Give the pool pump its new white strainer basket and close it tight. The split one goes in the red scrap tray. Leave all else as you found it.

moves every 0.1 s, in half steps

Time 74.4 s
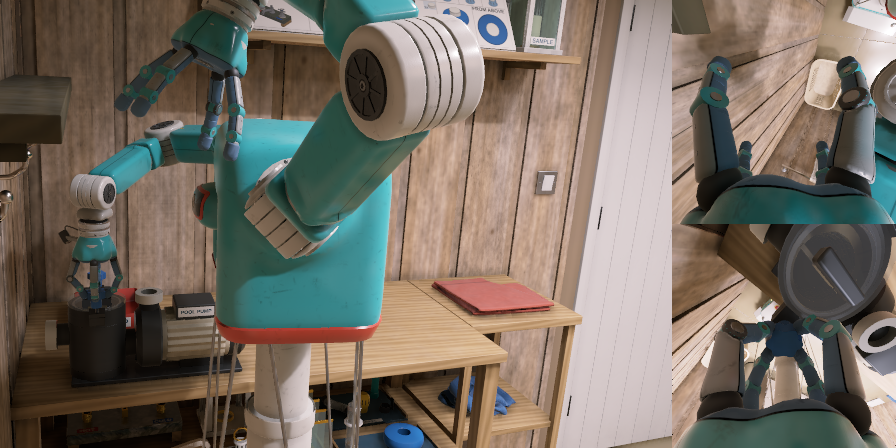C513 R383616579500600500596500527029t500479622i522500622m500521622r479500622e405545646 L457513437463591480527532591126t500573623i573500623m500427623r427500623e515495396

R500478504
R502460512502506501500
R509456541505518504500
R519464573507536509500t500519490i471500483m501474485r527500484
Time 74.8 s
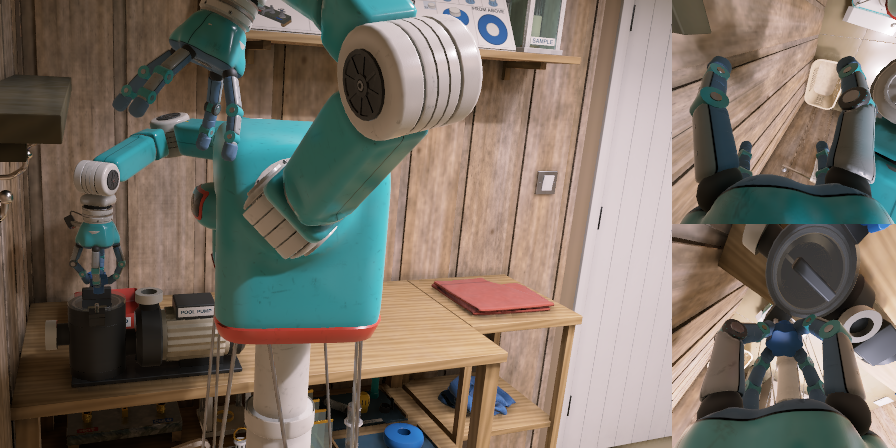C513 R384609585498600502598502518029t500479622i522500622m500521622r479500622e408541649 L456513437463591480527531591126t500573623i573500623m500427623r427500623e515495396

R527478596511560515500t500517492i474500486m501477488r524500487
R529490603514580519500m501477488
R527496602514590519500t500520489i471500482m501473484r528500483
R523500601511592520500t500522487i468500479m501471481r531500480
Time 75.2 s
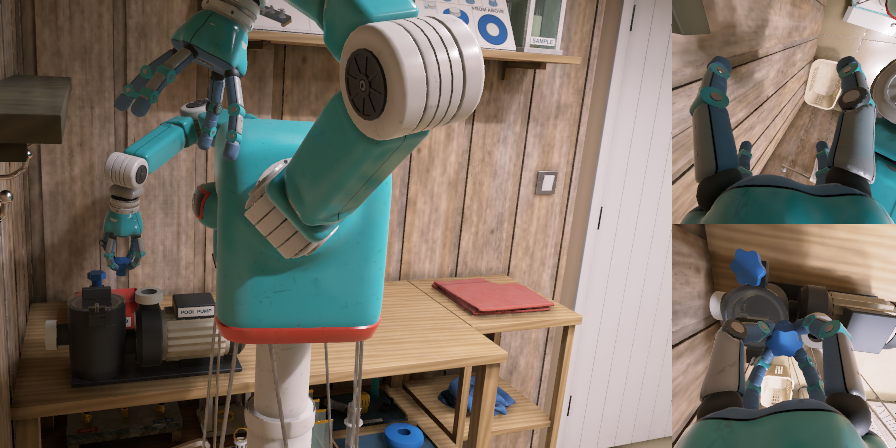C513 R389607607489598515590516460029t500479622i522500622m500521622r479500622e423533660 L457513437463591480527532591126t500573623i573500623m500427623r427500623e515495396

R523504605509594519500t500524485i465500476m501468478r533500477
R526508608506596518500m501468479
R527518607502598516500t500522488i468500480m501471482r531500481
R525532601499598517500t500517491i474500485m501477487r525500486
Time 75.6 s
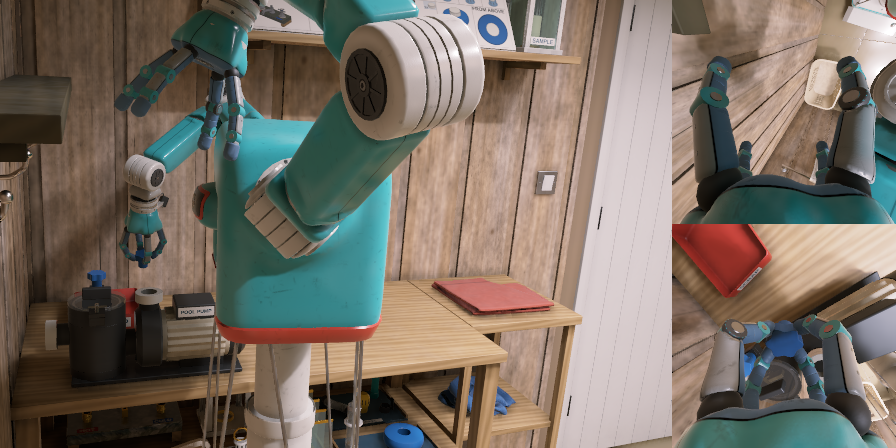C513 R395611631491596526539527412029t500479622i522500622m500521621r479500622e437524666 L457513438463591480527532591126t500573623i573500623m500427623r427500623e515495396

R517558583497598518500m501476487
R512582564494598519500m501476487
R510596548487594516500t500519490i471500483m501474485r527500484
R510598539477590514500t500522487i468500479m501471481r531500480e492530503
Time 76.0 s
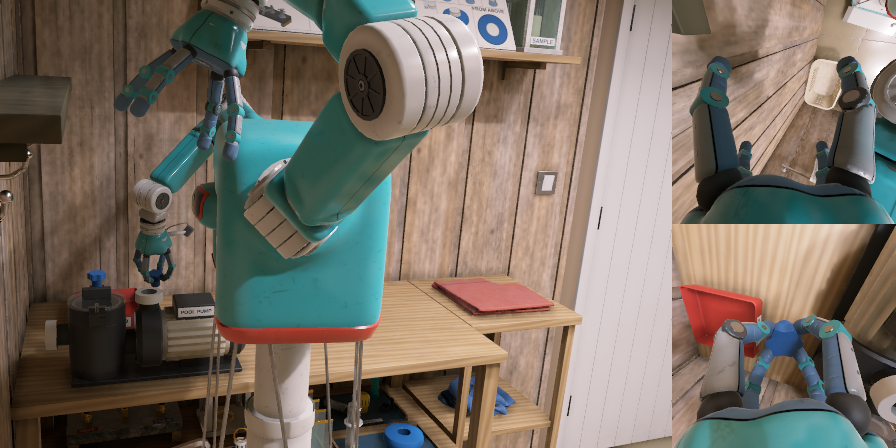C513 R397629644497598522468520407029t500479622i522500622m500521621r479500622e440528668 L456513437463591480527531591126t500573623i573500623m500427623r427500623e515495396

R510596534474590511500t500525485i465500475m501468478r534500476
R508592532474586506500t500526484i463500474m501466476r535500475
R508598527477572503500m501466476
R506598522481554503500m501467476
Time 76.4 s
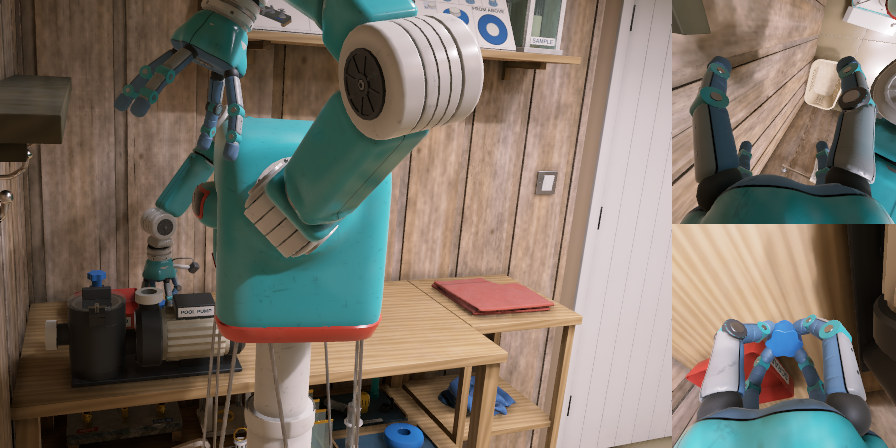C513 R399651651500600504421502439029t500479622i522500622m500521621r479500622e438537668 L457513438463591480527531591126t500573623i573500623m500427623r427500623e515495396

R504584512487532501500m501467477
R500562504i464499474m501467477
R501540498500502500500t500523487i466499478m501469481r532499479
R503522499t500518491i473499485m502476487r526499486
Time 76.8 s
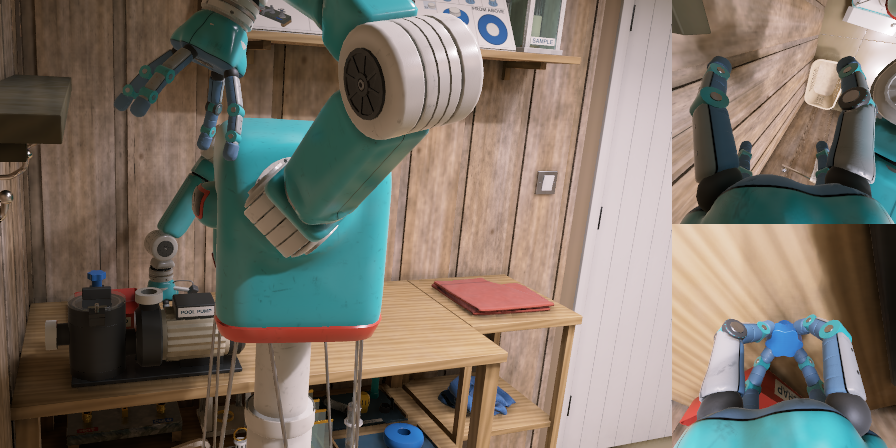C513 R399664651500600500415500447029t500479622i522500622m500521621r479500622e435549666 L457513437463591480527532591126t500573623i573500623m500427623r427500623e515495396

R502508501i473499485m502476487
Rt500519490i471499483m502474485r527499484
Rt500522487i468499479m502471481r531499480
Rt500525485i465499475m502468478r534499476
Rt500520489i470499482m501473484r528499483
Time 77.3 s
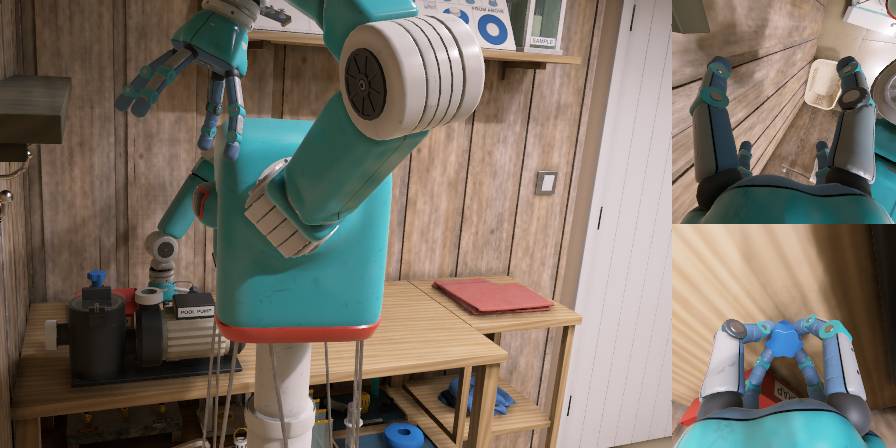C513 R399664651500600500415500447029t500479622i522500622m500521621r479500621e435549666 L457513437463591480527531591126t500573623i573500623m500427623r427500623e515495396

Rt500507497i489500496m501490496r511500496
Rt500499500i501500500m500501500r499500500
Rt500498500i502500500m500502500r498500500
R500500500t500497500i503500500m500503500r497500500
R500482500t500496500i503500500m500503500r496500500
